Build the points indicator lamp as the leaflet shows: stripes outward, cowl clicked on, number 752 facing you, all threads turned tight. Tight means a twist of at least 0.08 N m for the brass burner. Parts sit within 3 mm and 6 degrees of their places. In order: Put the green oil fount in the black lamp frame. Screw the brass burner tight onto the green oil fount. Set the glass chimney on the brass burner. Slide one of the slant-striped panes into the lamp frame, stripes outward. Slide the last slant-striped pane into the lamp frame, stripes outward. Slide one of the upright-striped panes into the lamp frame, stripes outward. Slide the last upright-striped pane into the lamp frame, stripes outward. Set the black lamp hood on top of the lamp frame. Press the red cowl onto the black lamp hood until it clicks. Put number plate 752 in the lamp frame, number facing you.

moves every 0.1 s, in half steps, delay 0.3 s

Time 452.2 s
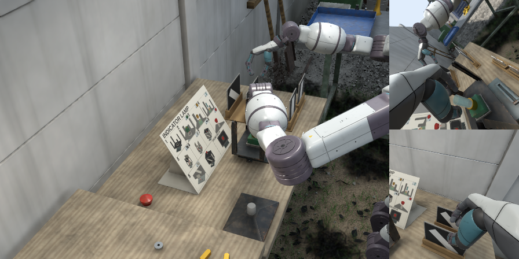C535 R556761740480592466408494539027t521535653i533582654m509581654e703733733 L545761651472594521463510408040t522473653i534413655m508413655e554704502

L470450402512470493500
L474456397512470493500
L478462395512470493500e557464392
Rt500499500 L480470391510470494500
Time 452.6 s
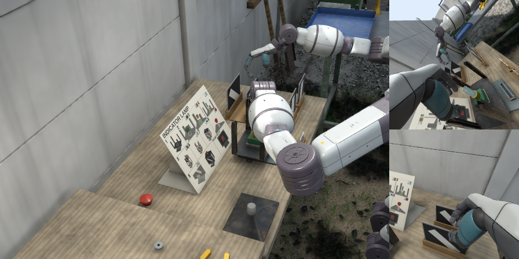C535 R555762740480591465409495541020t522539652i533580654m509579654e702733733 L539747633472593523482519403037t522471653i534413655m509413655e562699481

L483476389510472494500
L491488387511472491500
L496498384510472489500
L497500384508474490500
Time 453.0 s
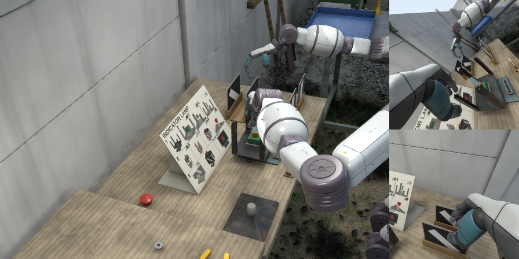C535 R555762740480591465409495541026t521535653i534581655m509581655e702734733 L535740611471592525504527404037t522471653i534413655m509413655e575691459

L495494385508474490500
R500500500 L493490386510474489500
L490486385510474489500
L489480386511474491500
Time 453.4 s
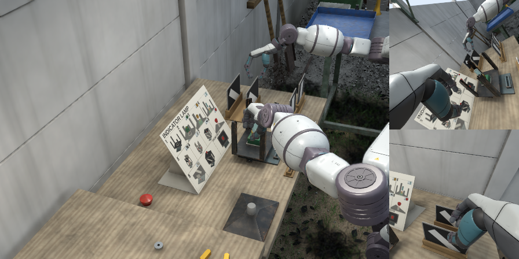C535 R555762740479591465409495541026t521535653i534581655m509581655e702734733 L534738587472592526524533409037t522471653i534413655m509413655e593681440

L488476389511472491500
L487474392511472491500
L486472397511474491500e583438467
L487476415510480494500
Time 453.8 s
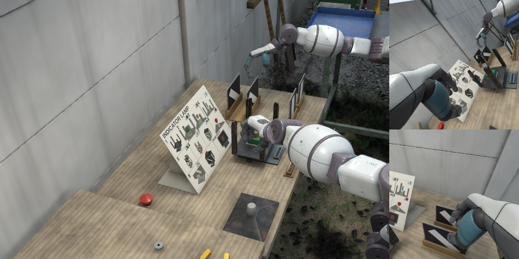C535 R555762740479591465409495541026t521535653i534581655m509581655e702734733 L532735564473592529543538418037t522471653i534413655m509413655e611665428

L490482436507486496500
L495494464503492498500
hold
hold
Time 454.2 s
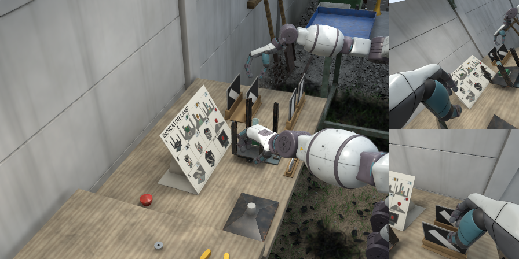C535 R555762740479591465409495541026t521535653i534581655m509581655e702733733 L530729545473591532558542430037t522471653i534413655m509413655e625654423

L499500503
hold
hold
R502498499
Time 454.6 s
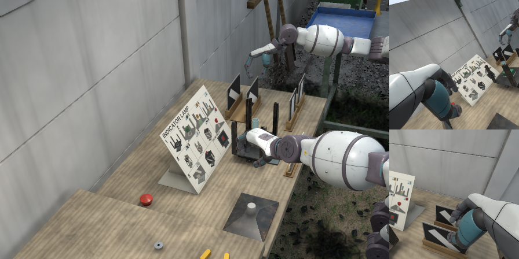C535 R555762740480591465409495541026t521535653i534581655m509581655e702733733 L529729542472591532560542432037t522471653i534413655m509413655e627653423

hold
hold
hold
R495514491t500501500i500498500m500499500
R488528484499500498500
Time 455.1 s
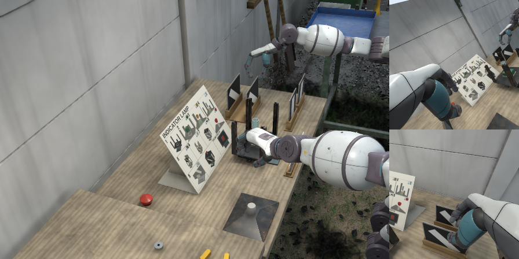C535 R555762740480591465409495541026t521535653i534581655m509581655e702733733 L529729542472591532559542432037t522471653i534413655m509413655e627653423

R483546480
R483550482
R488550484
R495538491
R498522497
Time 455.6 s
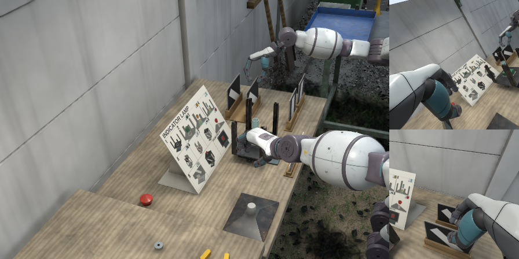C535 R553768737480591464409496541024t521536653i534580655m509580655e700737730 L529729542472591532559542432037t522471653i534413655m509413655e627653423

hold
hold
Rt500502500i500497500m500498500
Rt500505500i500493500m500495500
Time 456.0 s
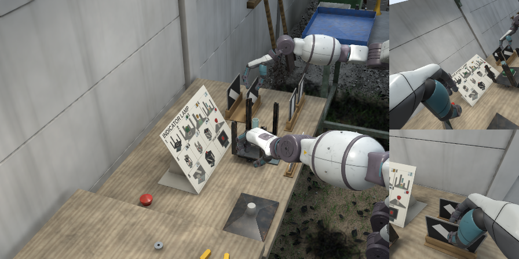C535 R552775735480591464409496541024t521536653i534580655m509580655e699739728 L529729542472591532559542432037t522471653i534413655m509413655e627653423

Rt500505500m500495500
Rt500505500i500493500m500495500
Rt500505500i500493500m500495500
Rt500505500i500493500m500495500
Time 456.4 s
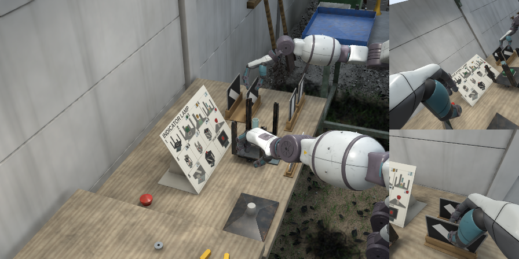C535 R552775735480591464409496541015t522540653i534574655m509576655e699739728 L529729542472591532559542432037t522471653i534413655m509413655e627653423

Rt500505500i500494499m500495500
Rt500505500m500495500
Rt500500499m500495500
Rt500505498i499496499m500498499
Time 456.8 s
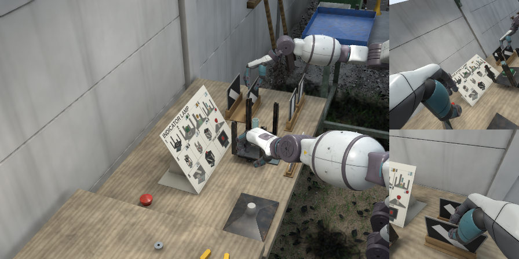C535 R552775735480591464409496541004t522545654i534567655m509570655e699739729 L529729542472591532559542432037t522471653i534413655m509413655e627653423

Rt501514495i498491497m500496497
Rt502523492i497488495m499493495
Rt502524491i497487495m499492495
hold
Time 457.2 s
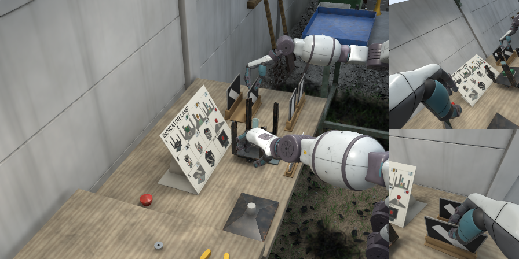C535 R552775735480591464409496541000t522546653i534566655m509567654e699739728 L529729542472591532559542432037t522471653i534413655m509413655e627653423

hold
R500478500
R502454499
R502426496
R508418486
R517418458
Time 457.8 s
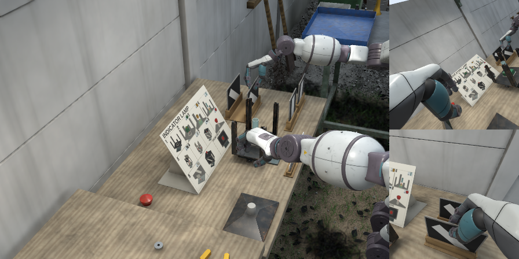C535 R552773735480591464409496541000t522547653i535565655m509566653e699738729 L529729542472591532560542432037t522471653i534413655m509413655e627653423

R528428430
R532438409
R530438406
R522438403
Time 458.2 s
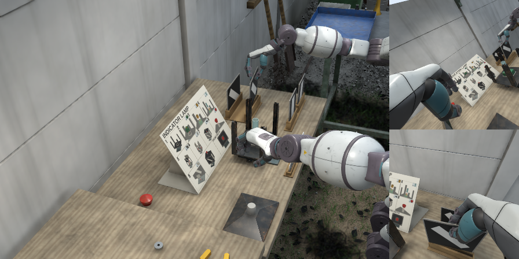C535 R554757730480591465409496541000t521547653i535564655m509567653e702734732 L529729542472591532559542432037t522471653i534413655m509413655e626653423

R515436403
R509432404
R502430406t504523492i496488495m499491496
R496428410
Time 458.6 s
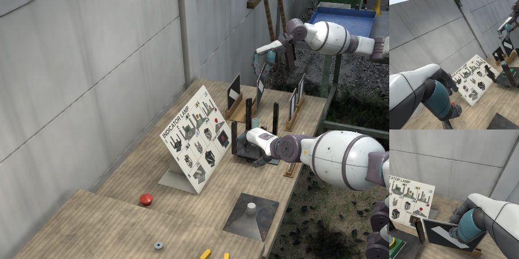C535 R560744710480591465409495541000t521547653i535564655m509567654e702733733 L529729542472591532559542432037t522471653i534413655m509413655e627653423

R489426411498498501500
R487430408
R489438402500500500500
R496454395
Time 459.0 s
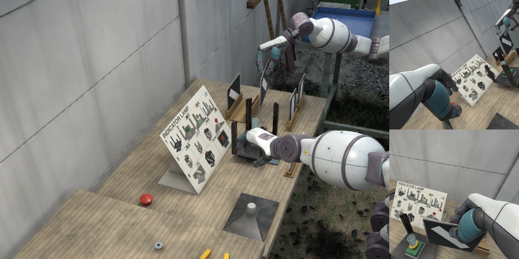C535 R560729691480591465409496541000t521547653i534565655m509568654e691734732 L529729542472591532560542432037t522471653i534413655m509413655e626653423

R503470391
R514490390
R519504394
R519516414
